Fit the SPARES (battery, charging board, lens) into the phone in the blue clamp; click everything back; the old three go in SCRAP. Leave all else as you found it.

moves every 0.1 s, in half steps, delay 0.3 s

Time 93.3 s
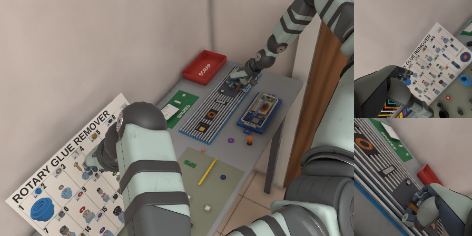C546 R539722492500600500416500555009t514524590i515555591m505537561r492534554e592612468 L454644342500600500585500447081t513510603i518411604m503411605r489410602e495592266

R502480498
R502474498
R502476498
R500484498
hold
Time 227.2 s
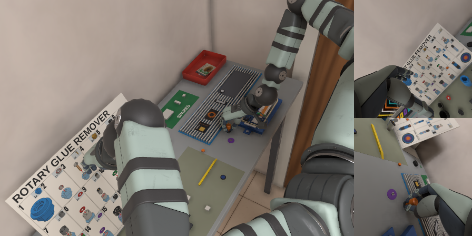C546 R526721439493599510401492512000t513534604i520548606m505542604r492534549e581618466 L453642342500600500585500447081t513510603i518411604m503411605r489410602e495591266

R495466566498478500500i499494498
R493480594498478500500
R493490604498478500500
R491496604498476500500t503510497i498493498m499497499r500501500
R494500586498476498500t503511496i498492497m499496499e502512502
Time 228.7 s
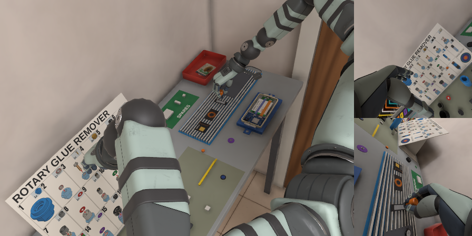C546 R522712475491600502405492470000t512534604i520547605m505542605r492537547e591612468 L454642342500600500585500447081t513510603i518411604m503411605r489410602e495591266

hold
hold
R501498496
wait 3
R500512500495500503500
R500526502491500505500
R500526502493502505500
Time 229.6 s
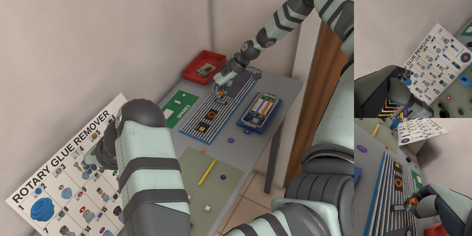C546 R522713475491600502405492470000t512535604i520547605m505542605r492537547e591612468 L454642342500600500585500447081t513510603i518411604m503411605r489410602e495591266

R498520500
R500514500
R500510498
R502508498
R502510498t503509497i498492497
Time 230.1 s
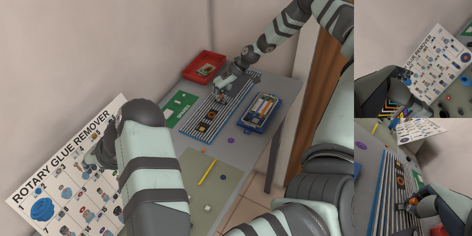C546 R521718475488599498405488472000t512535604i520547605m505542605r492537547e590619469 L454642342500600500585500447081t513510603i518411604m503411605r489410602e495591266

Rt503510496m500498499
R504510499t503512496i498491497m500497499
hold
hold
Rm500498499
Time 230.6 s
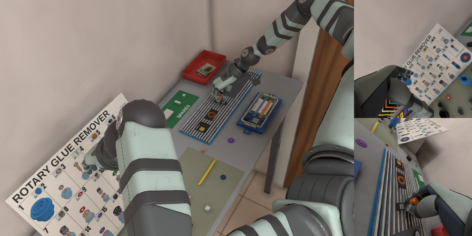C546 R521719475487599498405487472000t512535604i520547605m505542604r492537547e589620468 L454642342500600500585500447081t513510603i518411604m503411605r489410602e495591266

hold
Rt502509496i498493497
R502504498t501503499i499498499m500499500
R500498498t500499500i500501500m500501500
R500496498
R502496498t500499500i500501500m500501500
Rt500499500i500501500m500501500
Rt500497500i500503500m500504500
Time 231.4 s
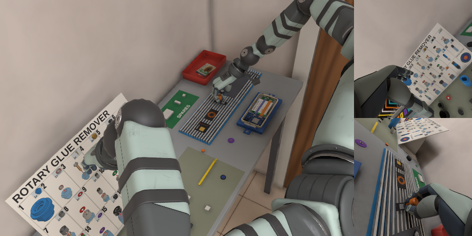C546 R520719475488599498405488471000t512533604i521548605m505542604r492537547e589620468 L454642342500600500585500447081t513510603i518411604m503411605r489410602e495591266

Rt500493500i500507500m500509500r500499502
Ri500506500m500509500r500498505
Ri499503500m500507501r500498505
Ri499499500r500498506
Rr500499504
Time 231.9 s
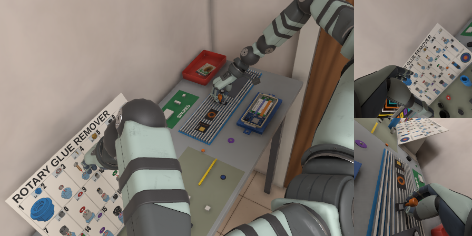C546 R521718475488599498405488471009t512529604i521553605m505548604r492536548e589619468 L454642342500600500585500447081t513510603i518411604m503411605r489410602e495591266

Rt501497500i500501500m500502500
Rm500502500
Rr500500501
R501498496508500497500
R501498494517500496500
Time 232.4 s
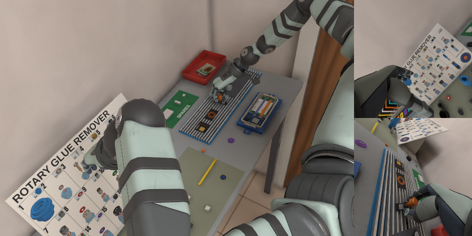C546 R521718475488599498405488471016t512525604i520554605m505554605r492534555e589619468 L454642342500600500585500447081t513510603i518411604m503411605r489410602e495591266

R499498494
R501500496504500501500
R502500498502500500500
hold
hold
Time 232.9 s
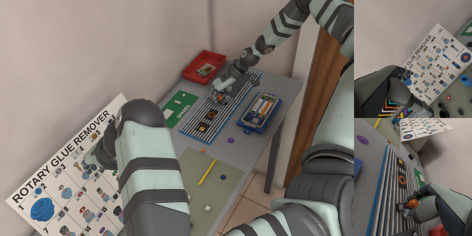C546 R521718475489599505405491471019t513523604i520555605m505555605r492534555e588617468 L454642342500600500585500447081t513510603i518411604m503411605r489410602e495591266

hold
Ri500499500m500499500
Rt500504500i500496500m500495500
hold
Ri500496500m500495500
Rt500503500i500495500m500495500
Rm500495500
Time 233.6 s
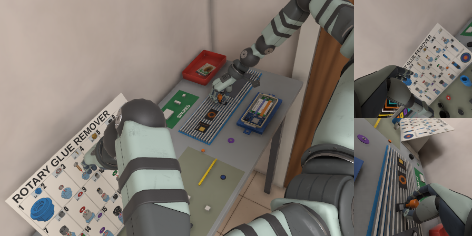C546 R521719475489599506405492471015t513525604i520553605m505552605r492534555e588617468 L454642342500600500585500447081t513510603i518411604m503411605r489410602e495591266

Rt500503501i500495500m500495500
Ri500495500m500495500
Rt500504500i500495500m500496500
Rt500505500i500495500
Rt500503499i499499499m500499499
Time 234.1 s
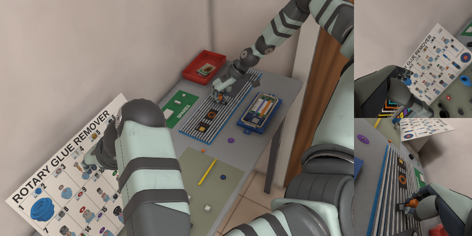C546 R521719475489599506405492471004t513529604i520547605m505545605r492534555e588617468 L454642342500600500585500447081t513510603i518411604m503411605r489410602e495591266

Rt500508497i498496498m500498498r500500499
Rt501513495i497492496m500496497r500500497
Rt502513496i499494497m500497499
Rt503513496i499496497
Rr500500498
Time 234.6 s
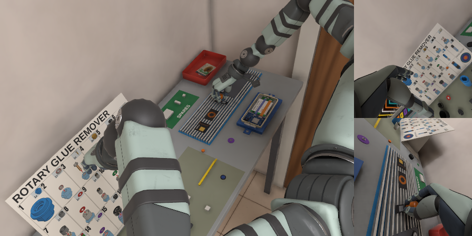C546 R521718475489599506405492471002t512529605i520544606m505542604r492534555e588617468 L454642342500600500585500447081t513510603i518411604m503411605r489410602e495591266

Rr500500498
hold
Rt501509497i499495498m499496498r500500498
hold
R502504500
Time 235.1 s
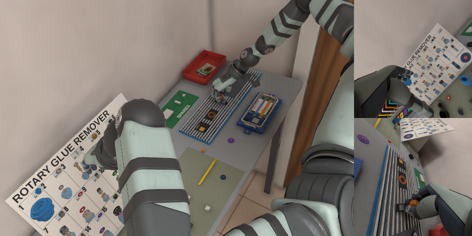C546 R521719475489599506405492471000t513532604i520544605m505542605r492534551e588617468 L454642342500600500585500447081t513510603i518411604m503411605r489410602e495591266

R502508500m500497498r500501498
R502508498t501510497
Rt502512496i498494498
Rt502513495m500497498r500501499
Ri498493497r500501499
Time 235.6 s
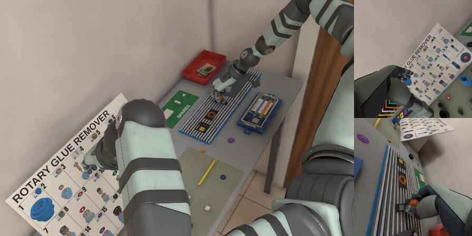C546 R521719475489599506405491471000t513532604i520544605m505541604r492534549e588617468 L454642342500600500585500447081t513510603i518411604m503411605r489410602e495591266

Rt502513495
Rr500501499
R504508501500500502500
R506510501496500514500
R510512501490500527500
R514512502489500533500
